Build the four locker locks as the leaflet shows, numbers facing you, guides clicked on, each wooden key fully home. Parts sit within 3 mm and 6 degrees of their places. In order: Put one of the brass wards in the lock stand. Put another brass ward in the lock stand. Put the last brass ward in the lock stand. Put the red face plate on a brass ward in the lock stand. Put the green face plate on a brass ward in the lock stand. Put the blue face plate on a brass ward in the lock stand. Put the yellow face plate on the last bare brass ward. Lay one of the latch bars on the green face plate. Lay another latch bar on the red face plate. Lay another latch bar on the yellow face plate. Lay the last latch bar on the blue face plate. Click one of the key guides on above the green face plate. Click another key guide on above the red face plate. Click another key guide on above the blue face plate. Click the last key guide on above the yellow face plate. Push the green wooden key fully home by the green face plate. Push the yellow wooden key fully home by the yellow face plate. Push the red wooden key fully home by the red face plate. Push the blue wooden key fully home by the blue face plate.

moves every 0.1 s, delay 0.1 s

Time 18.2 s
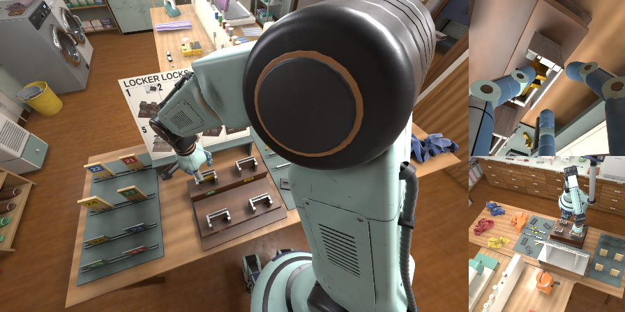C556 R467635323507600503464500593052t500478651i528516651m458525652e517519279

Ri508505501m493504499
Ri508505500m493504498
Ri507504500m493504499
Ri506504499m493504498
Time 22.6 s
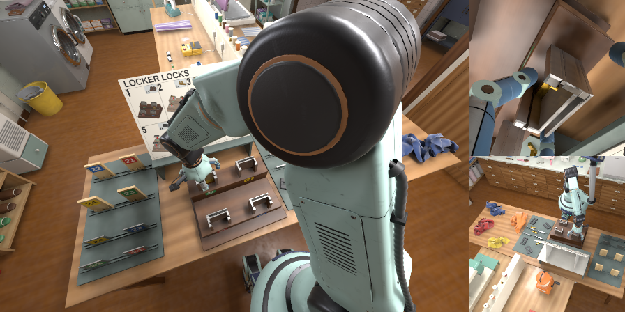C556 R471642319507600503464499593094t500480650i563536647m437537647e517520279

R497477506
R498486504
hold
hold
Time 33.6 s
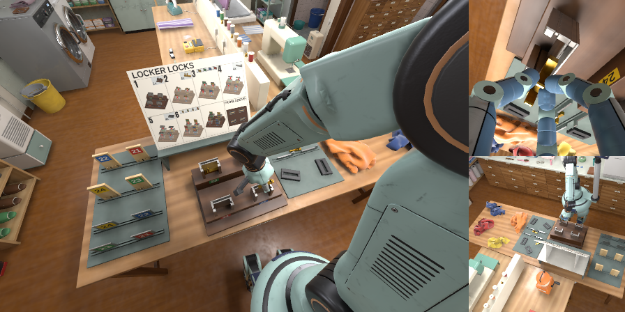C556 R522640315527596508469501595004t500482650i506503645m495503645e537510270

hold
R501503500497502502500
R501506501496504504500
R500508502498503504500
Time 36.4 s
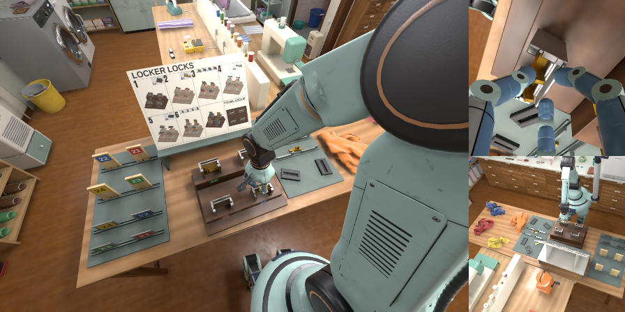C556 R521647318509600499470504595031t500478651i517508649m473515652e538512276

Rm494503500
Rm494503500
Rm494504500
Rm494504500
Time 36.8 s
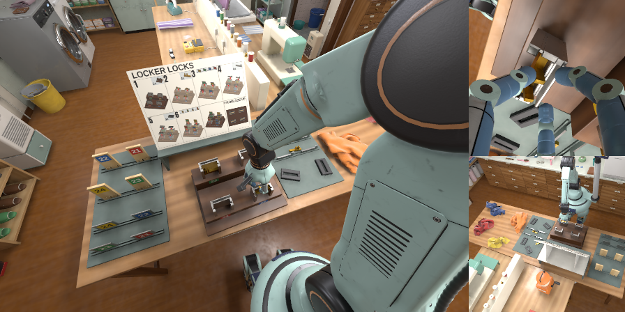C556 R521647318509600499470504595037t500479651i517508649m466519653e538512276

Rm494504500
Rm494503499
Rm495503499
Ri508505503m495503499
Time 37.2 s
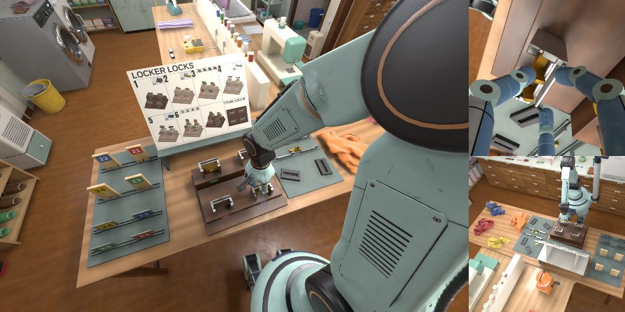C556 R521647318509600499470504595043t500478651i517508649m459523653e538512276

Rm494503499
Rm494503499
Rm494503499
Rm494504499
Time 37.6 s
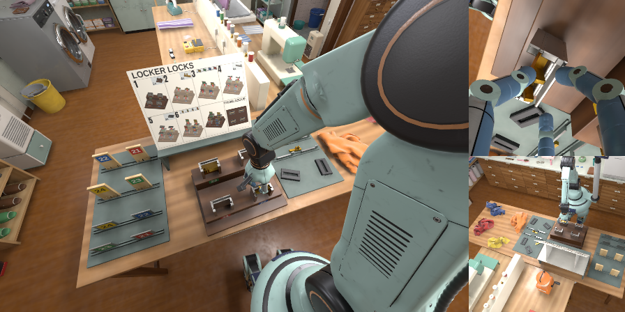C556 R521647318509600499470504595048t500478651i518508649m452526651e538512276

Rm494504498
Ri508506502m494503498
Rm494503498
R499501501m494504498
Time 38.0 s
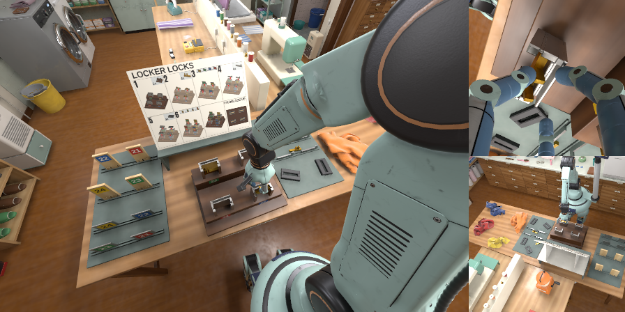C556 R521647318509600499470504595054t500478651i518509649m444531649e538512276

R499500501i508506503m494504498
Ri508505502m495503498
Ri509505502
Ri509505502
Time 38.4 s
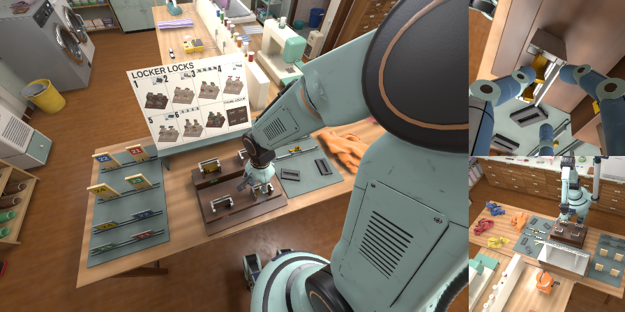C556 R521647318509600498470504595063t500478651i523512651m439535647e538512276

Ri509505502
Ri503503499m500501500
Ri503503499
Ri507505500
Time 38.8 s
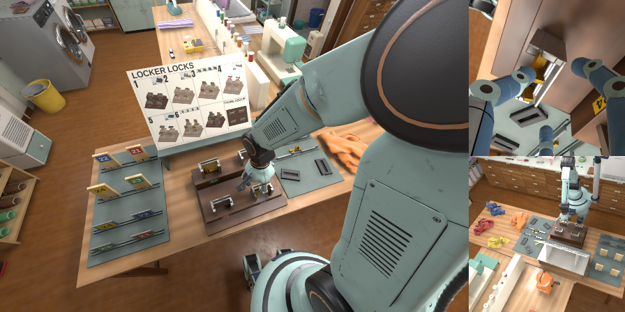C556 R521647318509600498470504595071t500478651i533518652m437535647e538512276

R500500500i509505501
Ri509505500
Ri507505500
Ri507504499
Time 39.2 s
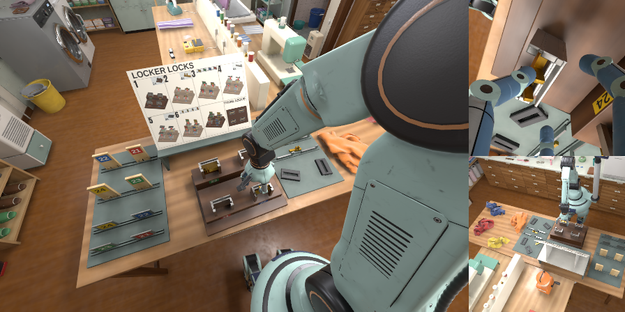C556 R521647318509600499470504595078t500478651i540523652m437536647e538512276

Ri507504499
Ri506504499
Ri506504499
Ri506504498
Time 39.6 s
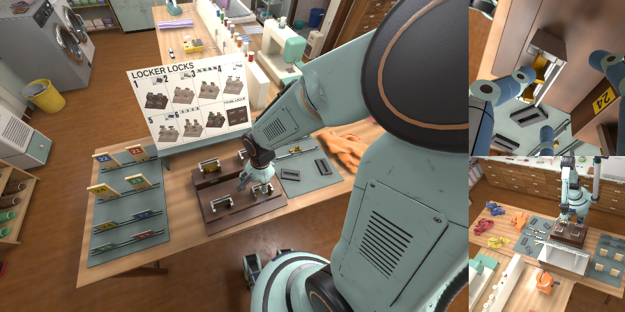C556 R521647318509600499470504595085t500478651i549528651m437536647e538512276

Ri506503498
Ri506503498
Ri507504498
Ri507504498
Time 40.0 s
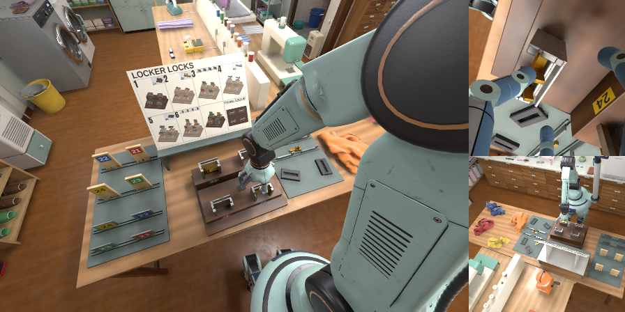C556 R521647318509600498470504595089t500478651i555532649m437536647e538512276

Ri506503498
hold
Ri502501499
hold
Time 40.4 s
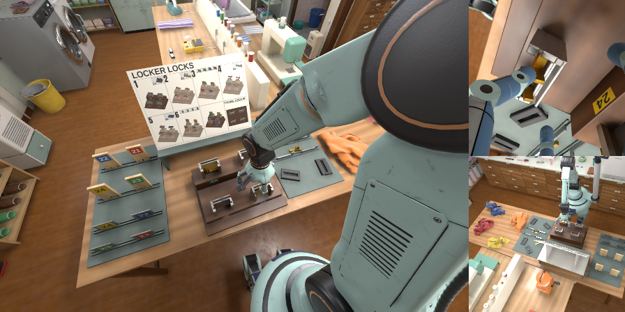C556 R521647318509600498470504595095t500478651i563536647m437536647e538512276

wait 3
R500505501
R500511500
R499513500
R499512501
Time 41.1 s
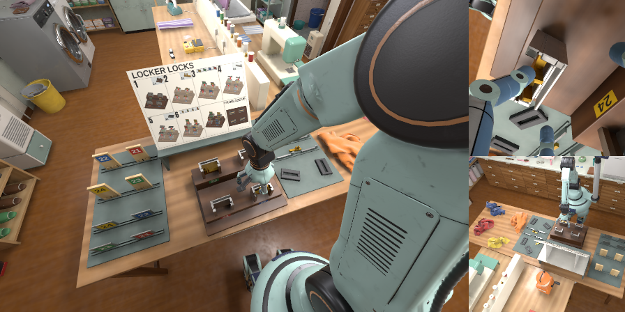C556 R521649318509600498470504595096t500477651i563536647m437536647e537513278

R500512501
R500512501
R500513501
R500512500
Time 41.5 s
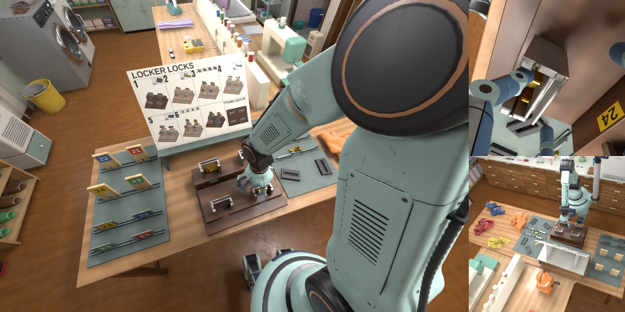C556 R521655318509600498470505595096t500477651i563536647m437536647e535516283

R501508496
R503504492
R506500490
R508495490
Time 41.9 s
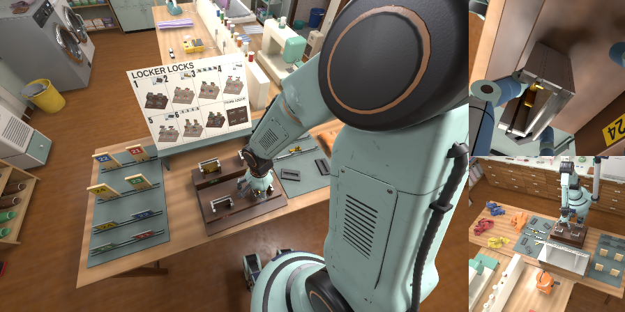C556 R522658315509600498470504595094t500480651i563536647m437536647e535517284

R505483494
R501473500
R498472504
R497477506
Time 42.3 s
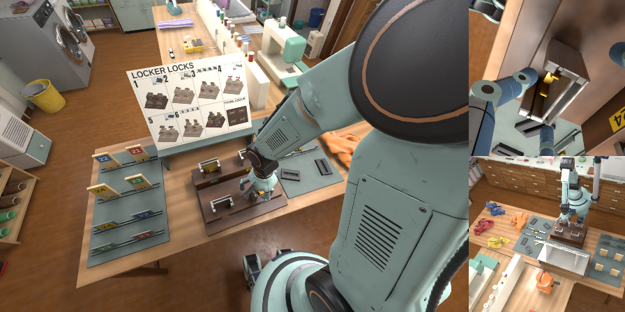C556 R524651314509600499470504595094t500481650i563536647m437536647e538513277

R498486505
R500496502499500500500
hold
hold
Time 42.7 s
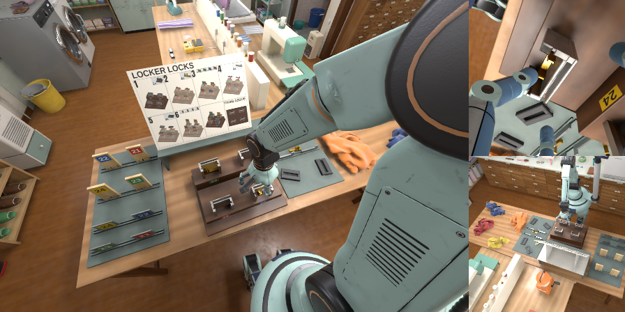C556 R523645315509600498470504595094t500481650i563536647m437536647e540510273

Rt500496499i495497501m505497501
Ri491495502m509495502
Rt500496499i491495502m509495502
Rt500496498i491495501m509495501
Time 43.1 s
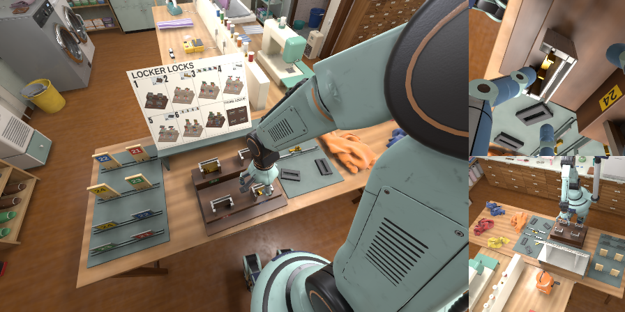C556 R523645315509600498470505595089t500478650i559534647m441534647e540510273

Rt500496498i491495501m509495501
Ri491495501m509495501
Rt500499498i491495500m509495500
Rt500500499i491495500m509495500
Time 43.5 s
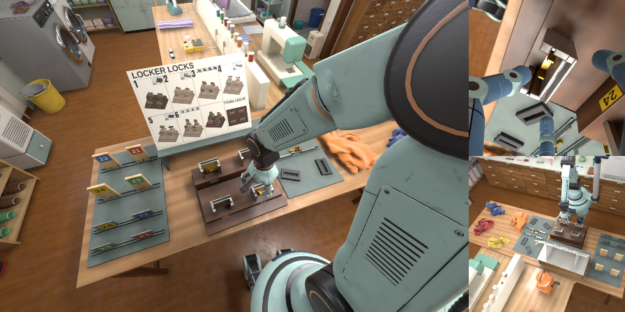C556 R523645315509600498470505595076t500473648i548528649m452528649e540510273

Ri492496500m508495500
Ri494496500m507496500
Ri494496500m506496500
Ri494497500m506497500
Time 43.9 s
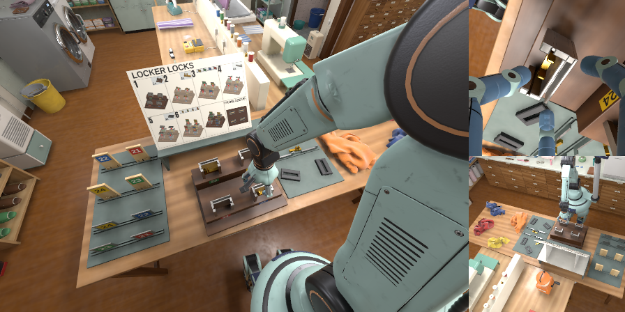C556 R523645315509600498470505595061t500473646i539522649m462522649e540510273

R501500501i489494500m511494500
R508496510500500501500i489494500m511494500
R517493521500501501500i489494499m511494499
R526493531501502501500i489494498m511493498
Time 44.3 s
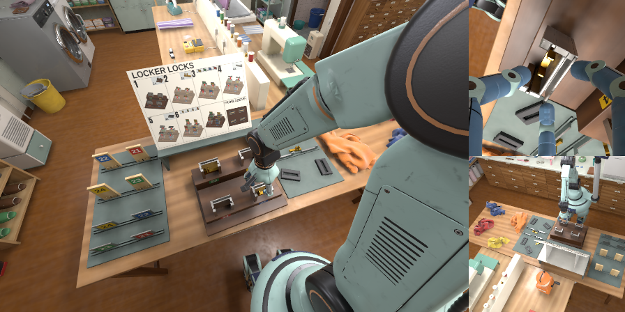C556 R525644317509600498470504595045t500473646i529517649m472516649e541510273

R531495538501501501500i489494498m511493498
R534498542500501501500i491494498m509495498
R534502542501501501500
R534506541501502501500
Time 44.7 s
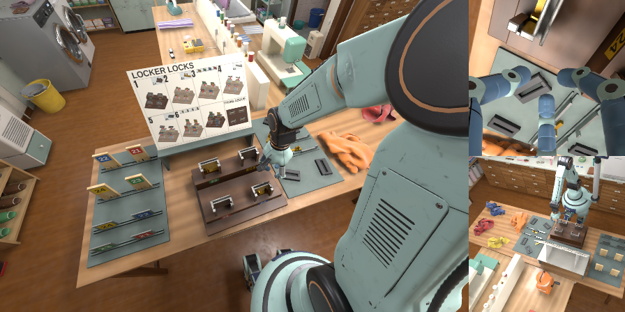C556 R538642333506600498472504596026t500473646i516510647m484509647e545513279

R533509541501502501500
R533513542501501501500i499500500
R534515542501501501500
R533517541501502501500
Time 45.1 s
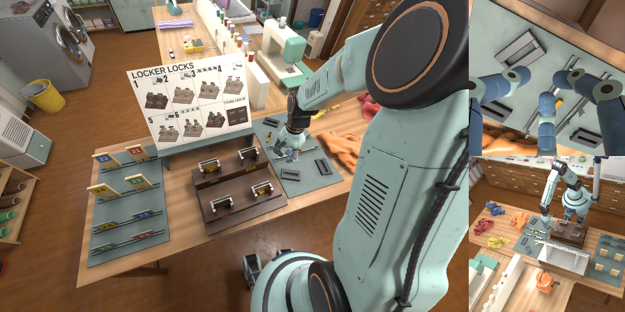C556 R552646351504600498474503596023t500473646i514508646m487508647e550520292

R532518539501502501500
R532520539502501501500
R530520537502501501500
R524518530501501501500
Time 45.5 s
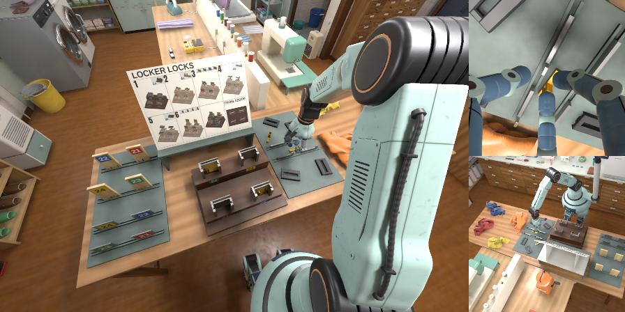C556 R567653369501600499476502597022t500473646i513508646m487508647e557532306

R517514521
R509507511
R503502503501500500500
hold
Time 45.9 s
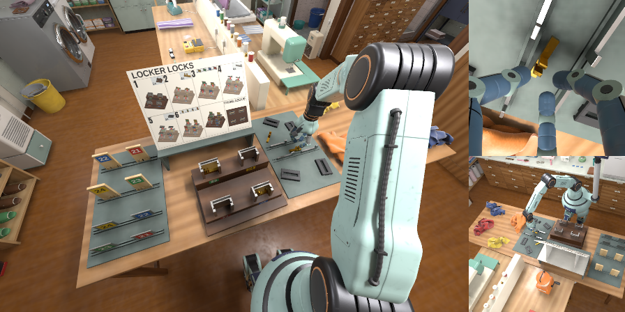C556 R575659379500600499477501597022t500473646i513508646m487508647e562541313

hold
R499508500501502500500
R500516500
R500519499500501500500
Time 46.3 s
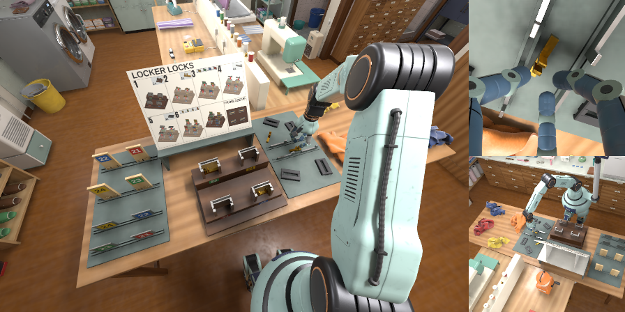C556 R575660379500600500478500598022t500473646i513508646m487508647e562541314

R501517499500501500500
R500510499
R500503499
hold
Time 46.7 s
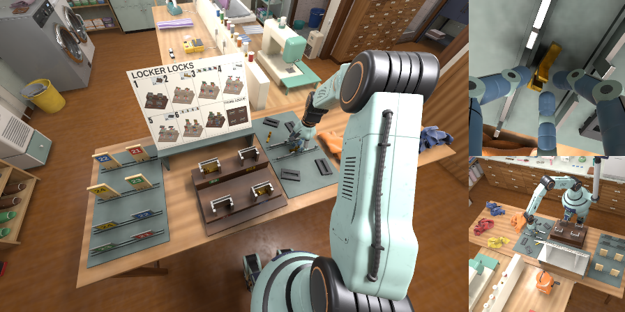C556 R575667378500600500479500598022t500473646i513508646m487508647e563545316

hold
Rt500504502i496497500m504497500
Rt500505502
Rt500505501i495497499m505497499
Rt500506500i494497498m506497498
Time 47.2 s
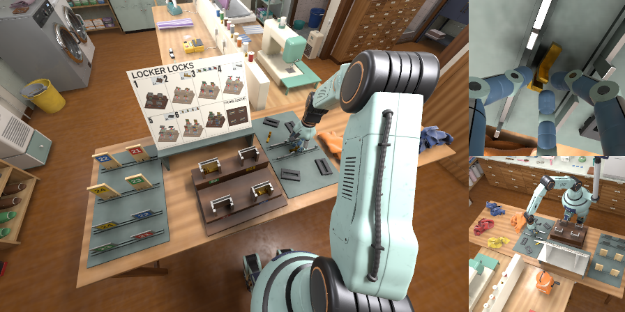C556 R575667378500600500479500598016t500476648i511506647m489506647e563545316

Rt500507500i494497498m506497498
Rt500507499
Rt500508499i496497498m504498498
Rt500509498i494496496m505496497
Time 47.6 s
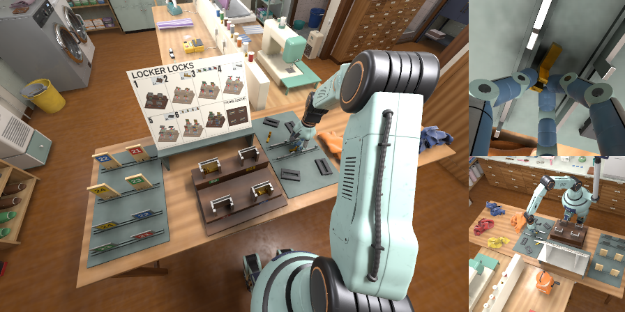C556 R575667378500600500479500598007t500481649i507504646m493504646e563545316

Ri493495495m507494495
Ri493494495
Rm506493495
Ri494493495
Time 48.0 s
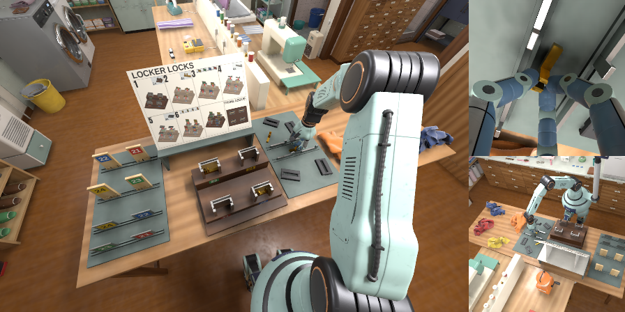C556 R575667378500600500479500598006t500482650i506504645m494504646e563545316

R500499501m506493495
R499492500
R496483498
R486474493500499499500
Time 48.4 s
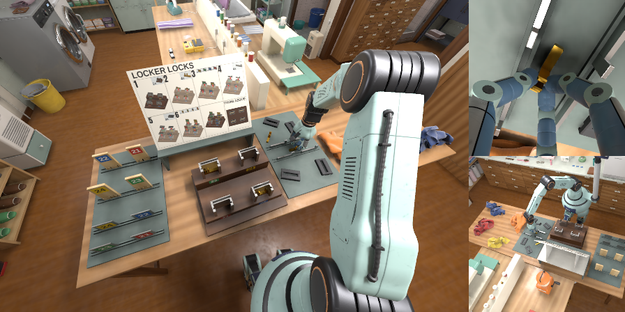C556 R575666378500600500479500598006t500482650i506503645m494503645e562544315

R477468489500498498500
R471465486501498498500
R467464485501498498500
R465465484500498498500
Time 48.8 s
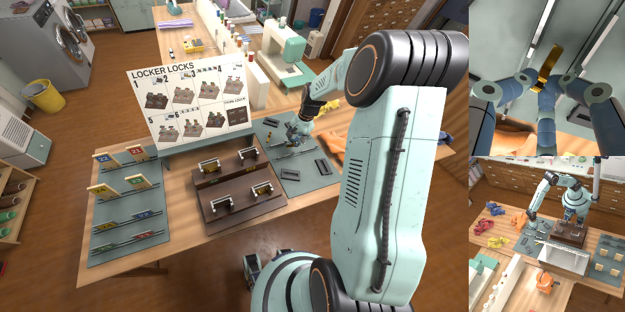C556 R566653374502600502477499597006t500482650i506503645m494503645e557533308

R466467483500498498500
R464467483500497498500
R463469482500497498500
R461472482500498498500
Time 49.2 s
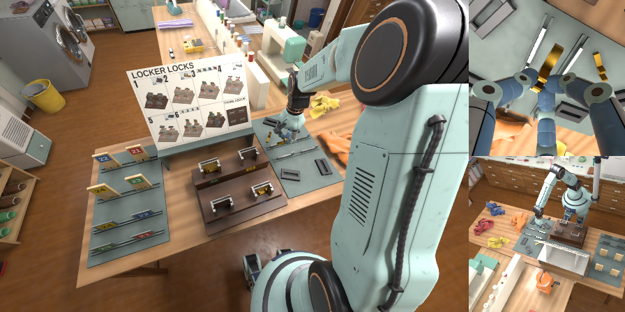C556 R551638367506600503474498596006t500482650i506503645m494503645e549522296

R460475482501498498500
R459479481501497498500
R458483480500497498500
R457491479500498498500
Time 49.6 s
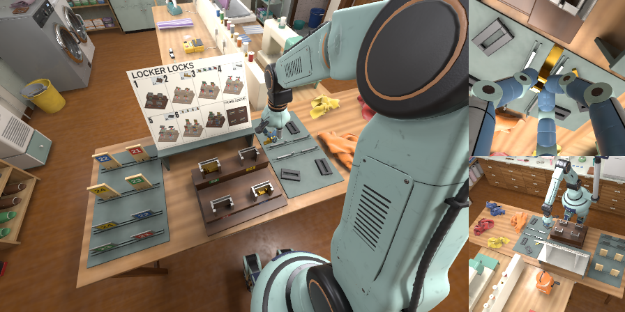C556 R533627359509599506470498595006t500482650i506503645m494503645e543516285

R458499480501498498500
R466506484500498498500
R477510489500498499500
R489507496
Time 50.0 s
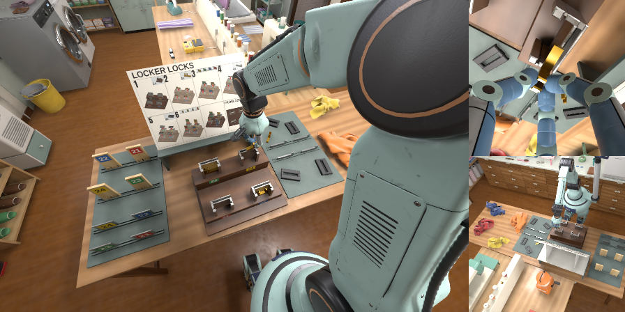C556 R516625350513599507467498594006t500482650i506503645m494503645e537514281

R497502499
hold
R500500500
hold
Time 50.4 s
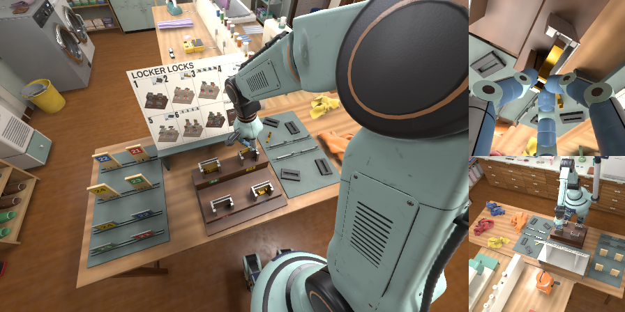C556 R513627349513599507466498594006t500482650i506503645m494503645e536515281

R501503501499501500500
R502506501
R501508501499501501500
R500508500
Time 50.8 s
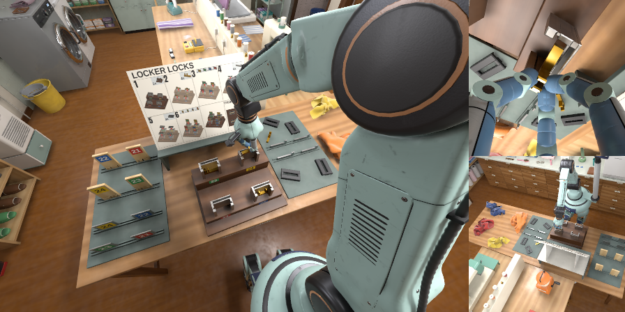C556 R513629349513599506467499594006t500482650i506503645m494503645e536515282

R498506499500500500500
R497503499500500501500
R500504500498499506500
R504506502496498511500
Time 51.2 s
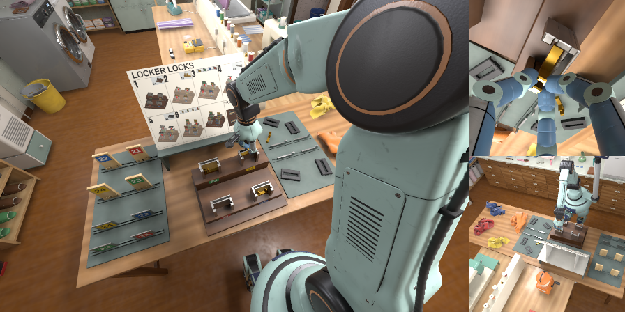C556 R512631349511599505467499594005t500482650i506503645m494503645e535516283

R504508503496498510500
R502508503498499506500
R499505505499500503500
R498501508
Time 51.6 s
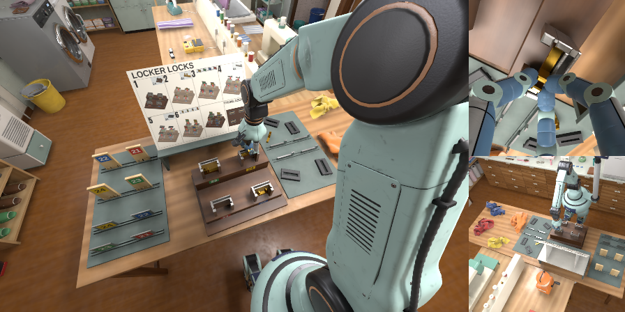C556 R513635350498600500465499594005t500482650i506503645m494503645e538517286

R498500507
hold
R499500503
hold
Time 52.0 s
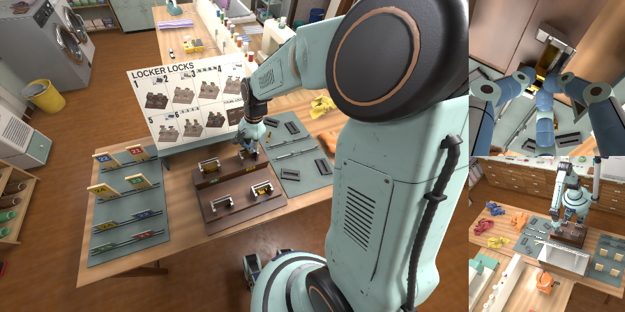C556 R513635352498600500465500594006t500479651i506501644m494501644e537518288

hold
Ri503504500m497504500
hold
Ri505505502m495505502
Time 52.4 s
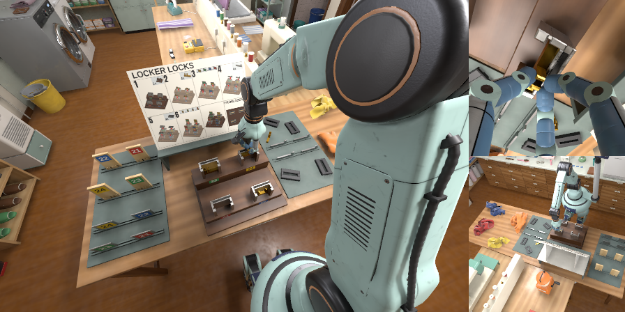C556 R513635352498600500465500594008t500480651i507503644m493503644e537518288

Ri508505504m492505504
Ri508505504m492505504
Ri508505503m492505503
Ri508505503m492505503
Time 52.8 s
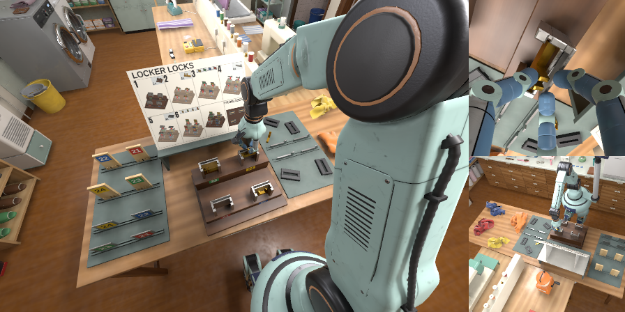C556 R513635352498600500465500594020t500481650i515509648m485509648e537518288

Ri508505503m491505503
Ri509505502m491505502
Ri509505502m491505502
Ri509505502m491505502
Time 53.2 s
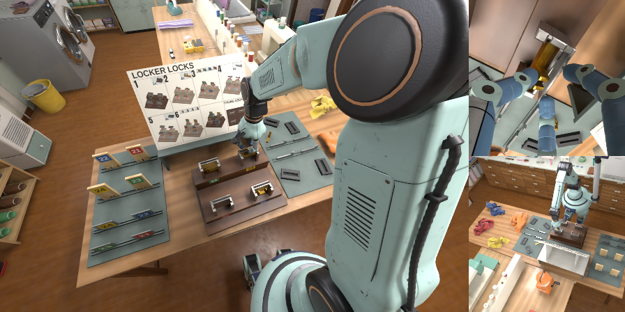C556 R513635352498600500465500594034t500481650i525514651m476514651e537518288

Ri509505502m491505502
Ri508504501m491505501
Ri506504500m492504501
Ri505503500m494504500
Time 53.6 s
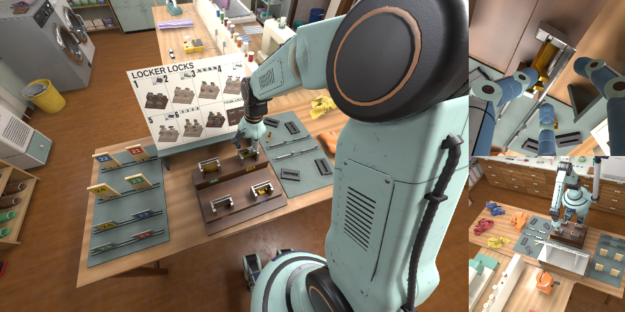C556 R513635352498600500465500594050t500481650i535520653m466520653e537518288

Ri505503499m494503499
Ri505503499m495503499
Ri506503499m494503499
Ri506504499m493504499
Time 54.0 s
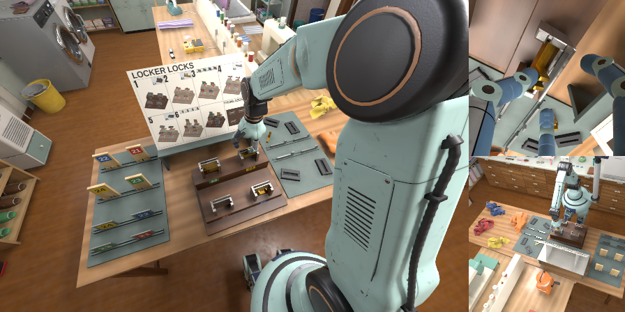C556 R513635352498600500465500594060t500481650i541524652m459524652e537518288

Ri507504499m493504499
Ri507504499m493504499
R499502503i507504499m494504499
R499507503i506503499m494504499
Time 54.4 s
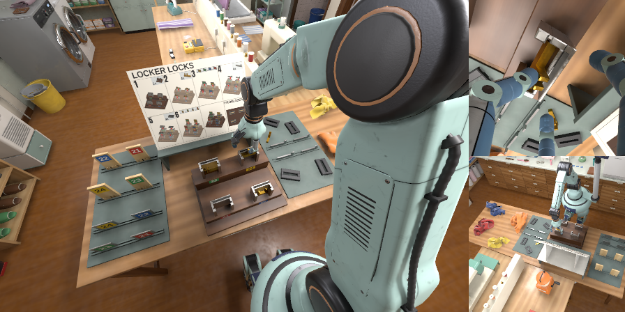C556 R513635352498600500465500594072t500481650i549528651m451528651e537518288

R499512503i506503498m494503498
R498515503i505503498m494503498
R498515504i505503498m495503498
R499514504i506504498m494504498
